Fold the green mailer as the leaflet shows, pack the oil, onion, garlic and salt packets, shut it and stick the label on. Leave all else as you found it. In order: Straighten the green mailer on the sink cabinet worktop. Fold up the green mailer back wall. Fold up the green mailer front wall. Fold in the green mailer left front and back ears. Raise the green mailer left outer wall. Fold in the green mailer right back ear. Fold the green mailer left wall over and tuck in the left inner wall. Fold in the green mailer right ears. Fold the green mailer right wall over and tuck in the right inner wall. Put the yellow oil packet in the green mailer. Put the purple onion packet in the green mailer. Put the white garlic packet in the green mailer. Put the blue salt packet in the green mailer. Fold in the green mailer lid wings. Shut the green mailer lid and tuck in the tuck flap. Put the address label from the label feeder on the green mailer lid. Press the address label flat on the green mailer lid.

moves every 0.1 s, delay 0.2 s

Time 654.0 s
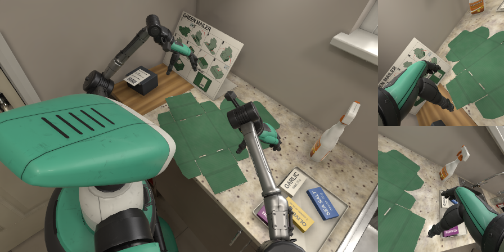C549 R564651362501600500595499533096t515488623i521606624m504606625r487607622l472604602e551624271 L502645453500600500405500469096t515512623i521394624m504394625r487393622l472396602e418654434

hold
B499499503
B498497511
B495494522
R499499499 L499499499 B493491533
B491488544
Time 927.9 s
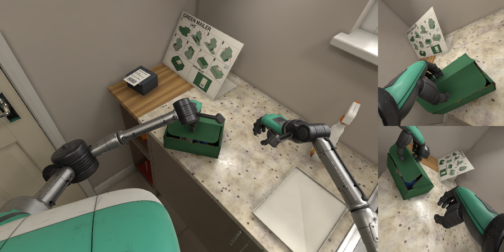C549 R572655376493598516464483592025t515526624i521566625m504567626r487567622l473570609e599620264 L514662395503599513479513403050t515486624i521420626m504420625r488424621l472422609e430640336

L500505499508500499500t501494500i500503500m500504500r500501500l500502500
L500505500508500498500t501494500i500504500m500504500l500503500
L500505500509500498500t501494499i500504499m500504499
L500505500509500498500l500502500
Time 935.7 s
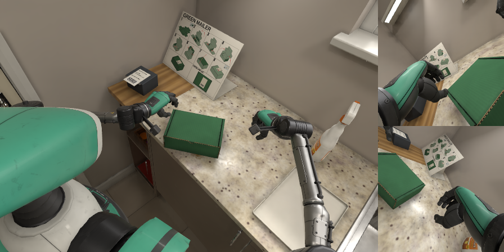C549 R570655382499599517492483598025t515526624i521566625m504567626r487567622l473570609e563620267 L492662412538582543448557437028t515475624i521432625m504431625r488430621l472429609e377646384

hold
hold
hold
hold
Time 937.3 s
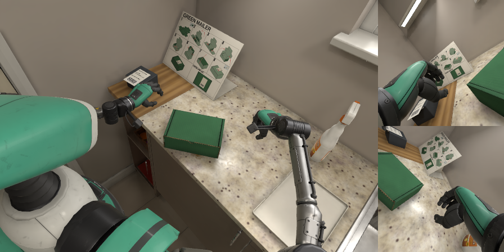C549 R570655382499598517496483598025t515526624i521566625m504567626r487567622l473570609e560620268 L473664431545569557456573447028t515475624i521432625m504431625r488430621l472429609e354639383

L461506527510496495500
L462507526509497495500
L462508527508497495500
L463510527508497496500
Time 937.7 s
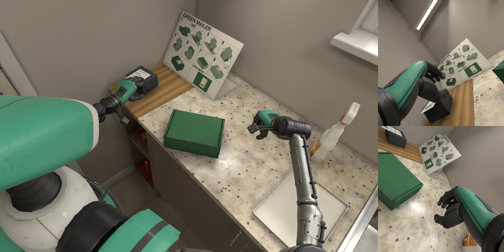C549 R571655382499598517496483598025t515526624i521566625m504567626r487567622l473570609e560620268 L458666443546558567463581455028t515475624i521432625m504431625r488430621l472429609e348635380

L466514524506498497500
L469519521503499498500
L472522519
L476523516
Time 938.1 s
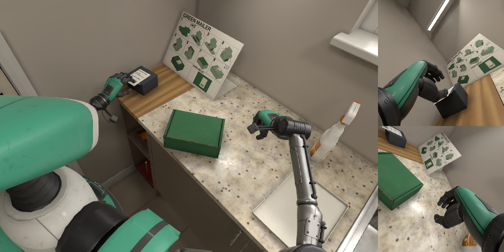C549 R571655382499598517496483598025t515526624i521566625m504567626r487567622l473570609e560620268 L441671456547547575470588463028t515475624i521432625m504431625r488430621l472429609e344633377

L486514510
hold
L500500500
hold
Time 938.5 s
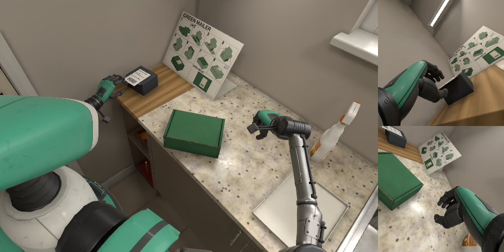C549 R571655382499598517496483598025t515526624i521566625m504567626r487567622l473570609e560620268 L433679462547546575471588463028t515475624i521432625m504431625r488430621l472429609e344635377

L500500501t500497500i500502500m500503500r500503500l500503500
L504500510500498500500t500495500i500504500m500505500r500505500l500505500e507504505
L509501519500497500500t500495500i500504500m500505500r500505500l500505500
L510501519t500495500i500504500m500505500r500505500l500506500
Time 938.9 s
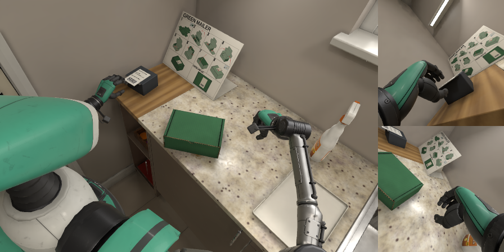C549 R571655382499598517496483598025t515526624i521566625m504567626r487567622l473570609e560620268 L433679462546547575471588463027t515474624i521432625m504432625r488431622l472429609e344635377

L508502514t500496500i500505500m500505500r500505500l500506500
L507501512t500496500m500505500r500505500l500506500
L506501510t500496500i500505500m500505500r500505500l500506500
L504500506t500496500i500505500m500505500r500505500l501506500
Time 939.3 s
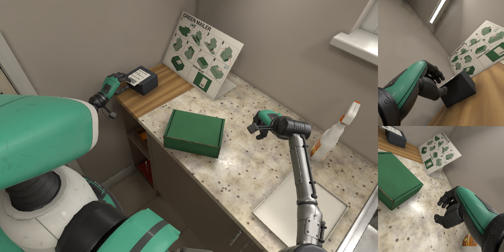C549 R571655382499598517496483598025t515526624i521566625m504567626r487567622l473570609e560620268 L437680470545547576472588462015t515468624i521437625m504439625r488438622l472437609e349639379

Lt500496500i500505500m500505500r500505500l501506500
Lt500496500i500505500m500505500r500505500l500505500
Lt500496500i500505500m500505500r500505500
Lt500495500i500505500m500501500
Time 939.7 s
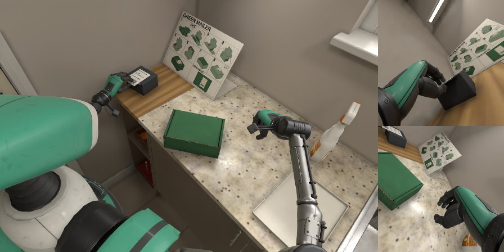C549 R571655382499598517496483598025t515526624i521566625m504567626r487567622l473570609e559620268 L439680473545547576472588463004t515464624i521443625m504445626r488444622l473444610e352641380

Lt500496499i500502499m500502499r500505500l500503500
Lt501491497i500504498m500503498
Lt501487495i500506497m500505498
Li500507497m500505497r500503499
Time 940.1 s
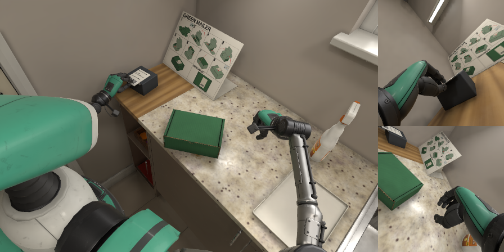C549 R571655382499598517496483598025t515526624i521566625m504567626r487567622l473570609e559620268 L438680473545546577472588463000t515462625i521446626m504447626r487450622l472449610e352641380

Lt501487495i499508497m500506497l500501500
Lr501504498
hold
Lm501505498
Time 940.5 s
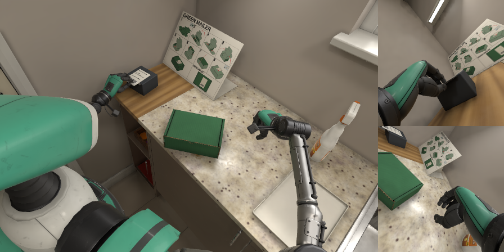C549 R571655382499598517496483598025t515526624i521566625m504567626r487567622l473570609e559620268 L439680473544546577472589463000t515460624i521447625m504447626r487451622l472450610e352641380

hold
R499500501500499500500t500502500i500497500m500496499r500497500l500497500
R496500505498493499500t500504500i500495500m500494499r500495500l500495500 L501497501
R492500509497486498500t500504500i500495500m500495500r500495500l500495500 L501492502
R490499511497483498500t500504500i500495500m500496500r500495500l500494500 L502488504
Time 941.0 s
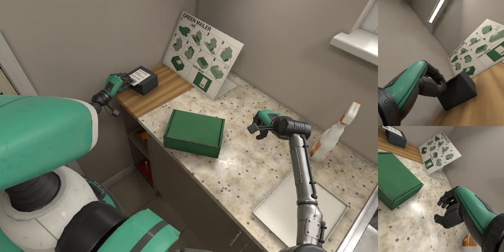C549 R571655382499598517495483598024t515527624i521566625m504566625r487567622l473569609e559620268 L439679473544546577472589463000t515460624i521447625m504447626r487451622l472451610e352641380

R489500510497482499500t500503500i500495500m500496500r500495500l500494500 L503486505
R490499511497483499500t500503500i500495500m500495500r500495500l500494500 L505484507
R490500511496483498500t500503500i500495500m500495500r500495500l500494500 L505482508
R490500510496483498500t500504500i500495500m500495500r500495500l500494500 L506480509
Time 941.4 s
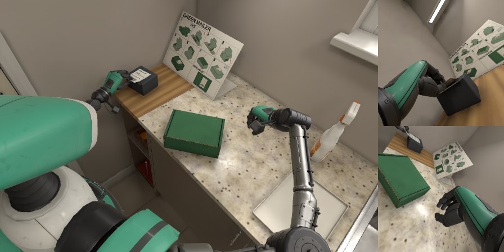C549 R566655387498599512469488594012t515532624i521558625m504559625r487559622l473560610e558621280 L440674474544546577472588463000t515459624i521448625m504449625r488453621l472451610e351640381

R489499510497483498500t500504500i500494500m500495500r501495500l500495500 L506479509
R489499511497483498500t500504500m500495500r501496500 L507479510
R490499510497483498500t500504500r500497500 L508478512
R490500510496483498500t500504500 L508477512
